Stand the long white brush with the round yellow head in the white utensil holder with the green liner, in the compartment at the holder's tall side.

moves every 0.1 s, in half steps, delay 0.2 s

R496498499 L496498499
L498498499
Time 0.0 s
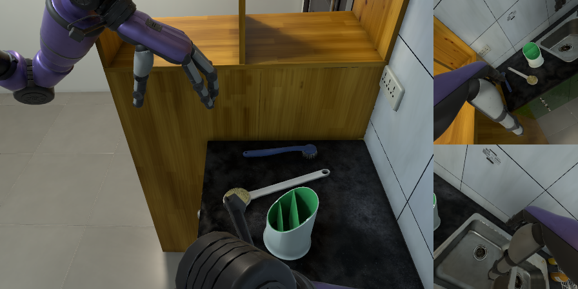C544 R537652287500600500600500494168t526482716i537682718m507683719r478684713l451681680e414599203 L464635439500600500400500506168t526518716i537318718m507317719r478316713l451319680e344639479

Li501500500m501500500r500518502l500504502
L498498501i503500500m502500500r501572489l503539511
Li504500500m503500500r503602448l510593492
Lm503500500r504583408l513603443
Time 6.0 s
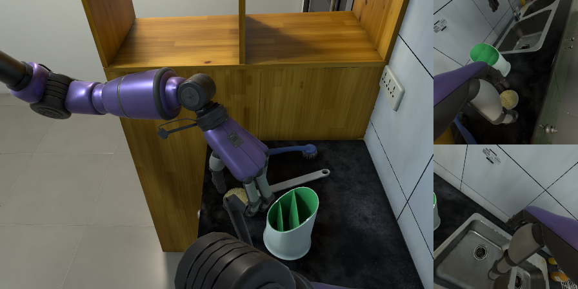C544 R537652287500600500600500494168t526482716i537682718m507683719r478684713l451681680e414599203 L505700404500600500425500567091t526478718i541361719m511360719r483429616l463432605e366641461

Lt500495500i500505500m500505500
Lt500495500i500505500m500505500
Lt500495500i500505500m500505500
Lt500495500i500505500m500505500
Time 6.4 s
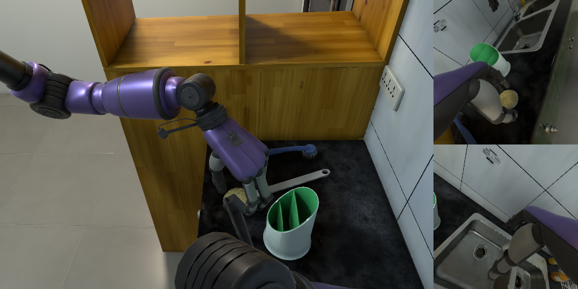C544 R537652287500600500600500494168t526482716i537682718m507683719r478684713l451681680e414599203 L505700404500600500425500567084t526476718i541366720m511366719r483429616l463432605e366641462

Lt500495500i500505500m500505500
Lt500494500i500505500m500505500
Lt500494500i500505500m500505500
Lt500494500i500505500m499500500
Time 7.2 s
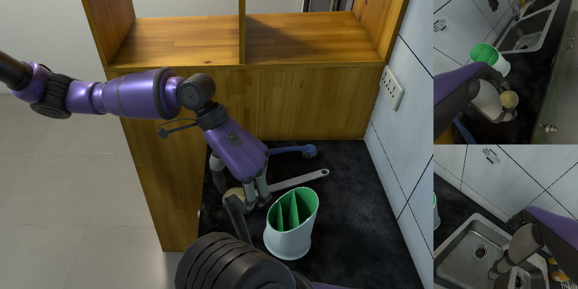C544 R537652287500600500600500494168t526482716i537682718m507683719r478684713l451681680e414599203 L505700404500600500425500566071t526472718i541378720m511373719r483429616l463432605e366641462

L498502501t502477497i499507498m499509498r500500496l500499496
Lt503465494i498513497m499514496r500500495l501499495
L498498499t503463492i498516496m499515495r500500495l502499496
L499486498t502463492i498518496m500517495r500500495l501499496
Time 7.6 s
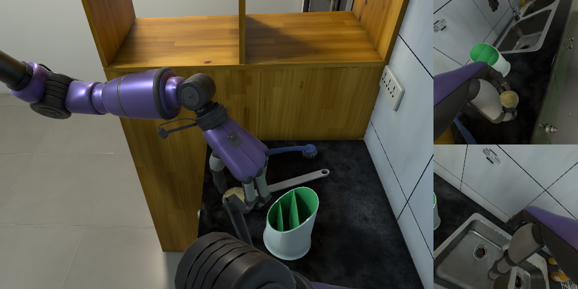C544 R537652287500600500600500494168t526482716i537682718m507683719r478684713l451681680e414599203 L505700404500600500425500567067t526470718i542379719m511375719r483429613l462431602e366641462

L499468496498498499500r500499495l501499496
L499446489496496499500r500499495l501499496
L499432481494494500500r500499495l500499496
L502420465491490502500r500499495l500499496
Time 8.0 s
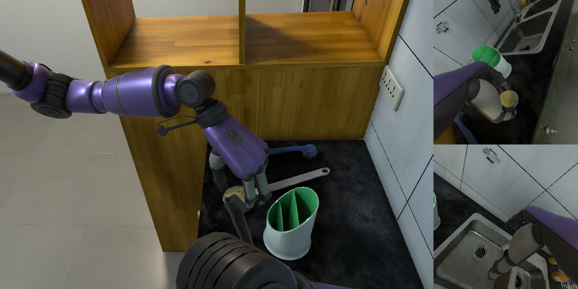C544 R537652287500600500600500494168t526482716i537682718m507683719r478684713l451681680e414599203 L505696403500600499425501566065t526468718i542379720m511374719r483429607l463430596e366641462

L508412452487484502500r499499495l500499496
L510410443483482501500e540504447
L510412436481482501500r499498497l500499497
L513416433480480503500
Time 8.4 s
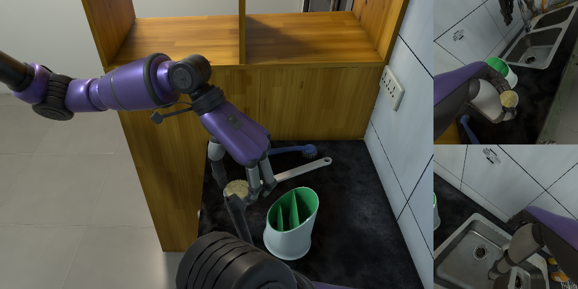C544 R537652287500600500600500494168t526482716i537682718m507683719r478684713l451681680e414599203 L506679394501600490418506558065t526468718i542379720m511374719r483428600l462428591e368641460

L515418434480478503500
L519420435479476502500r500497499
L521420433477476500500
L523420436475476499500
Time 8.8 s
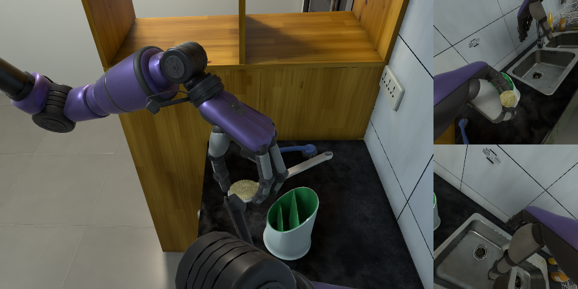C544 R537652287500600500600500494168t526482716i537682718m507683719r478684713l451681680e414599203 L510661379502597475410513542065t526468718i542379720m511374719r482427598l462427589e372644449

L524422438475474499500e536496442
L527422443477474500500e539488467
L528420448477474500500e542480491
L529422452475474499500e544476500
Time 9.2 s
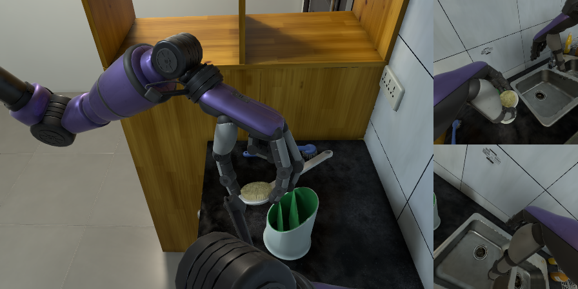C544 R537652287500600500600500494168t526482716i537682718m507683719r478684713l451681680e414599203 L516644365508591459404517520065t526468718i542379720m511374719r483424598l462427589e376645436

L529424456473474498500e539480488
L532426461473474498500e539482482
L533428466473474498500e539482482
L532430470475474499500e539480488
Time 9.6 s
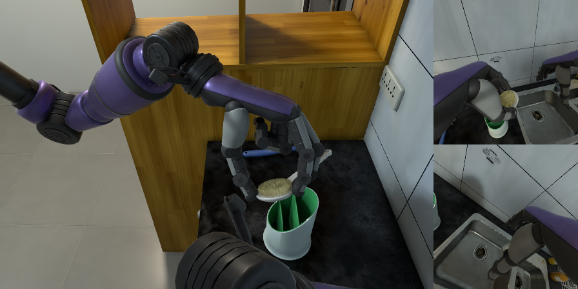C544 R537652287500600500600500494168t526482716i537682718m507683719r478684713l451681680e414599203 L523627354517582445402517496065t526468718i542379720m511374719r483424598l462427589e382642435

L530432475476474497500e540476497
L530432482476474497500e541472503
L531434486475472499500e540472497
L530436490475474499500e538476484
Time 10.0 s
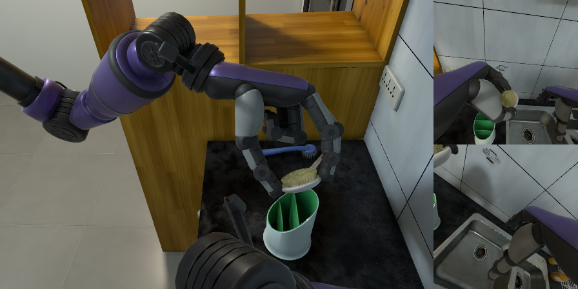C544 R537652287500600500600500494168t526482716i537682718m507683719r478684713l451681680e414599203 L532612347529571436405514473065t526468718i542379720m511374719r483424598l462427589e388639433

L527440493475474499500e537476486
L528442498475474499500e540472497
L526444503475474499500e537474488
L524448509475474501500e535474487
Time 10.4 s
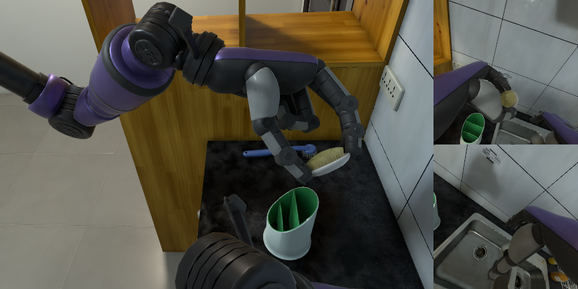C544 R537652287500600500600500494168t526482716i537682718m507683719r478684713l451681680e414599203 L540598345543558431413506452065t526468718i542379720m511374719r483424598l462427589e394635432

L522452511477474502500e538470499
L521456514477474500500e536472498
L518458518477474502500e533474493
L515462521477474502500e531476488
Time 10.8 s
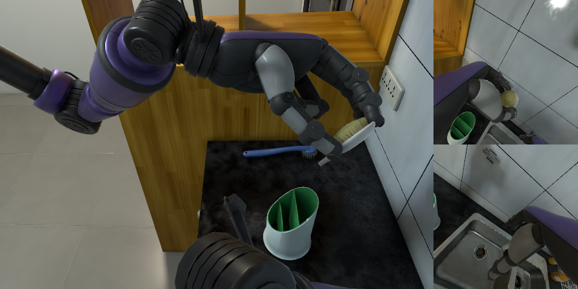C544 R537652287500600500600500494168t526482716i537682718m507683719r478684713l451681680e414599203 L547586347557545431425495434065t526468718i542379720m511374719r483424598l462427589e400631431

L512464524477474502500e529474492
L509472526477474502500e525478493
L508474529477474502500e526478497
L504482530477474502500e524480497
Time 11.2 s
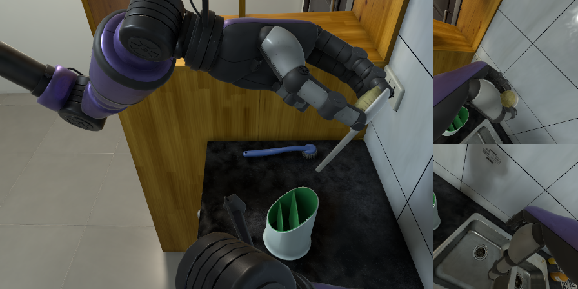C544 R537652287500600500600500494168t526482716i537682718m507683719r478684713l451681680e414599203 L551578352570533437440480423065t526468718i542379720m511374719r483424598l462427589e404627430

L501486534477474502500e521480498
L496492534477474502500e517482499
L492498533479476502500e511492484
L492504529480480503500e503504470
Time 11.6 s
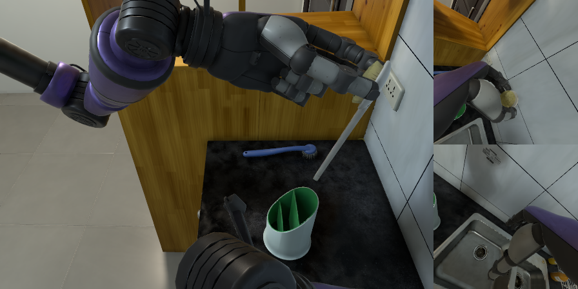C544 R537652287500600500600500494168t526482716i537682718m507683719r478684713l451681680e414599203 L553574360582522448457465417065t526468718i542379720m511374719r483424598l462427589e407625430

L491508522483482501500e499506466
L491508516487486500500e500504471
L490508512491490502500
L493504508
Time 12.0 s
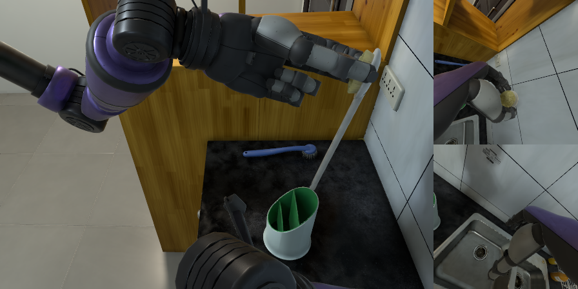C544 R537652287500600500600500494168t526482716i537682718m507683719r478684713l451681680e414599203 L552574367589515458469452418065t526468718i542379720m511374719r483424598l462427589e407626426

L497500503500498500500
hold
hold
hold
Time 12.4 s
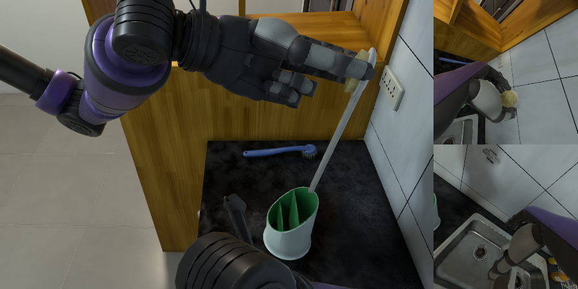C544 R537652287500600500600500494168t526482716i537682718m507683719r478684713l451681680e414599203 L552575369591514460472450418065t526468718i542379720m511374719r483424598l462427589e406627424

hold
L497508497501500502500
L499522496
L500540494
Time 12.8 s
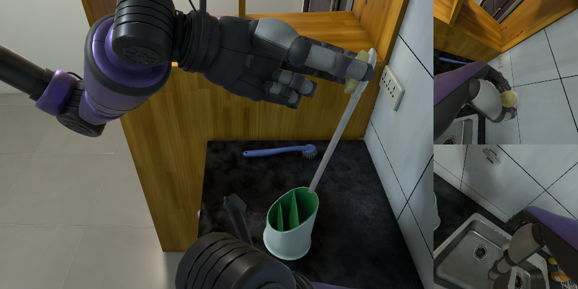C544 R537652287500600500600500494168t526482716i537682718m507683719r478684713l451681680e414599203 L552576369591515461473450418065t526468718i542379720m511374719r483424598l462427589e406627424

L499556496500498500500e483514501
L496564499e479516506
L495564503e477518506
L494566500t502464493i497519495m499518494e476520503
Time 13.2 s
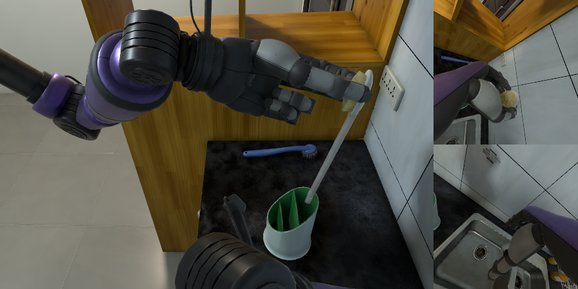C544 R537652287500600500600500494168t526482716i537682718m507683719r478684713l451681680e414599203 L552586367591516461474450417065t526468718i542379720m511374719r483424598l462427589e402630424

L492568500e476518503
L490572499e474518503
L486578498e472520502
L484580497e471520500
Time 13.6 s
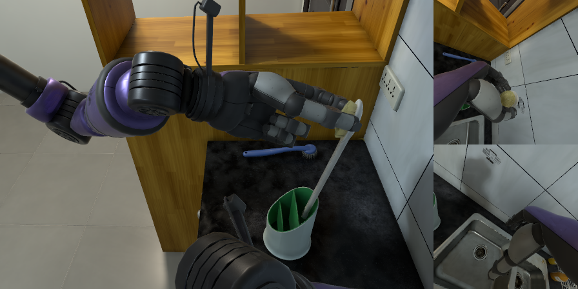C544 R537652287500600500600500494168t526482716i537682718m507683719r478684713l451681680e414599203 L552601367591516461474450417065t526468718i541379720m511375719r483424598l462427589e395635426

L485576496e476516497
L488560497
L492540498
L494526500
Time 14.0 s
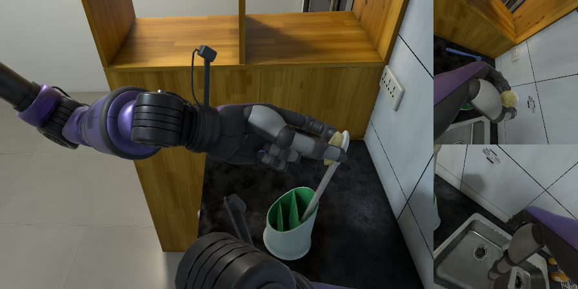C544 R537652287500600500600500494168t526482716i537682718m507683719r478684713l451681680e414599203 L550618367591515461473450417065t526469718i541379720m511375719r483424598l462427589e386641428

L496518501
L496510501
hold
hold
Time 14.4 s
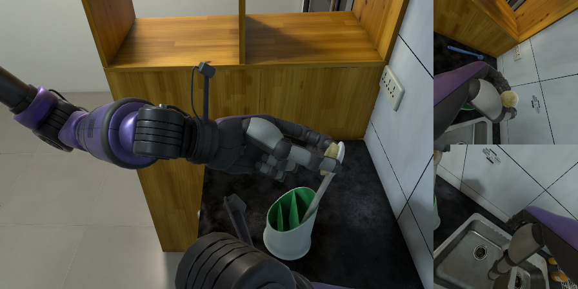C544 R537652287500600500600500494168t526482716i537682718m507683719r478684713l451681680e414599203 L549623367591515461473450418065t526469718i541380719m511375719r483424598l462427589e382643428

L498504499
Lt501472495i499514497m500513496
Lt500491499i500505499m500504499
Lt500501500i500499500m500499500l500500501
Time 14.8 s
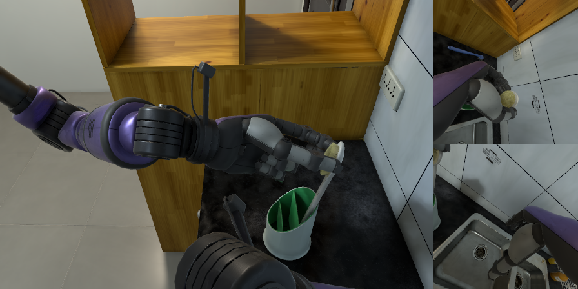C544 R537652287500600500600500494168t526482716i537682718m507683719r478684713l451681680e414599203 L549623367591515461473450417065t526469718i541380719m511375719r483424598l462427589e382643428

Lt500502500i499498500m500498500l500500501
Lt500502500i499496500m500496500l501500500
Lt499503500i500496500m500496500l501500500
Lt499509499i500483500m500489500r500504505l501503506
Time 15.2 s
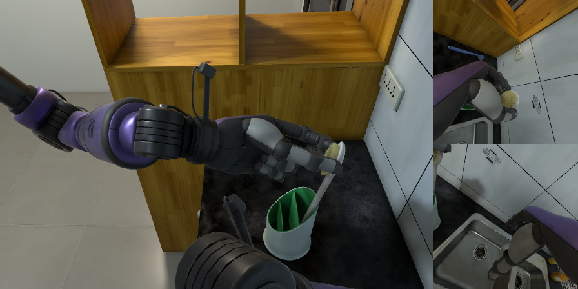C544 R537652287500600500600500494168t526482716i537682718m507683719r478684713l451681680e414599203 L549624367591516461474450417071t527472718i541378720m511373719r483424598l461427589e382643428

Lt500515499i500477500m500482500r500502505l501502506
Lt500511500i500480500m500483500r500503511l501503510
Lt500504500r500502507
Lr500501504l500499505
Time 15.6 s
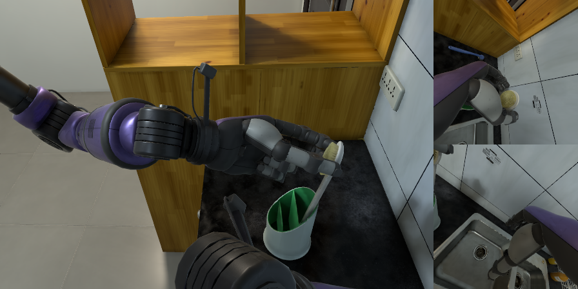C544 R537652287500600500600500494168t526482716i537682718m507683719r478684713l451681680e414599203 L549624367591516461474450417101t526484717i541357720m511357719r483427603l462430595e382643428

Lr500500504l501500503
L496498501l501500503
L486496504r500500504
L474492509r500501503l501501502e504496509
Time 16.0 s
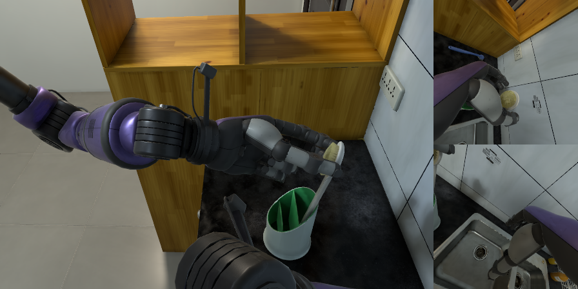C544 R537652287500600500600500494168t526482716i537682718m507683719r478684713l451681680e414599203 L549624367591516461474450417108t526486717i541351720m511351719r483429611l462431602e382643428

L455486518e492500521
L438480526e475510520
L422476531e455522506
L417472534e445526496
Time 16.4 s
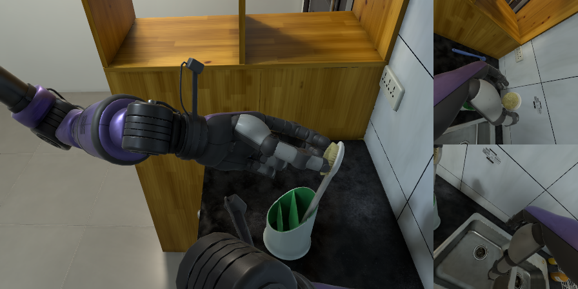C544 R537652287500600500600500494168t526482716i537682718m507683719r478684713l451681680e414599203 L542622370591516462474450417108t526485717i541351720m511351719r483430615l463432605e379644431

L422472533501500498500
L431476530
L450482521
L469488512e498500508
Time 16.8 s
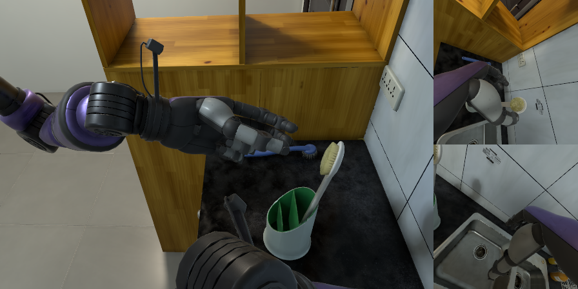C544 R537652287500600500600500494168t526482716i537682718m507683719r478684713l451681680e414598203 L525617377590517460473450418108t526485717i541351720m511351719r483430615l463432605e366650435

L486494504
hold
hold
hold
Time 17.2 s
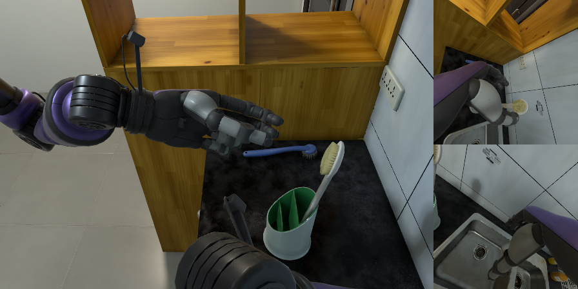C544 R537652287500600500600500494168t526482716i537682718m507683719r478684713l451681680e414599203 L519615379591517461473450417108t526485717i541351720m511351719r483430615l463432605e361651438

hold
hold
hold
hold
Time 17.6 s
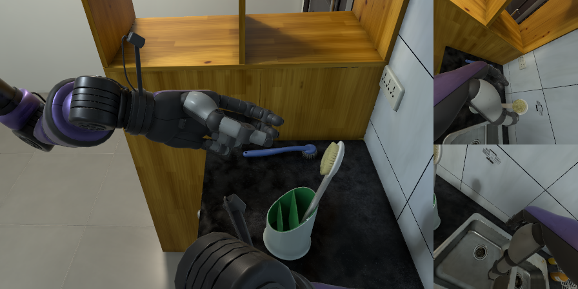C544 R537652287500600500600500494168t526482716i537682718m507683719r478684713l451681680e414599203 L519615379591516461473450417108t526485717i541351720m511351719r483430615l463432605e361651438

hold
hold
hold
hold
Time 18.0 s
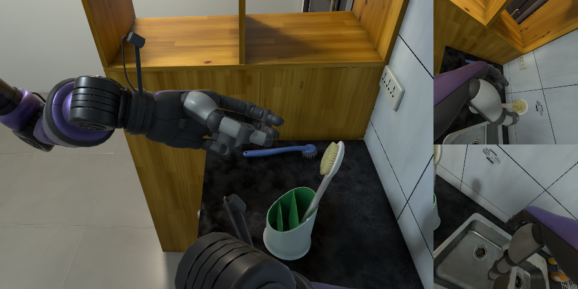C544 R537652287500600500600500494168t526482716i537682718m507683719r478684713l451681680e414599203 L519615379591516461473450417108t526485717i541351720m511351719r483430615l463432605e361651437

hold
hold
hold
hold
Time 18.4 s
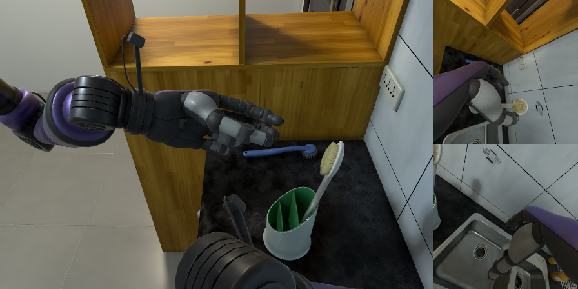C544 R537652287500600500600500494168t526482716i537682718m507683719r478684713l451681680e414599203 L519615379591516461473450417108t526485717i541351720m511351719r483430615l463432605e361651437

hold
hold
hold
hold
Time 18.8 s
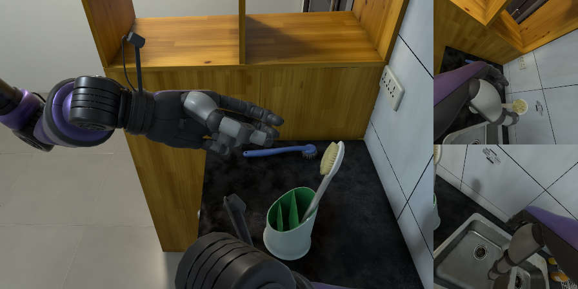C544 R537652287500600500600500494168t526482716i537682718m507683719r478684713l451681680e414599203 L519615379591516461473450417108t526485717i541351720m511351719r483430615l463432605e361651437

done
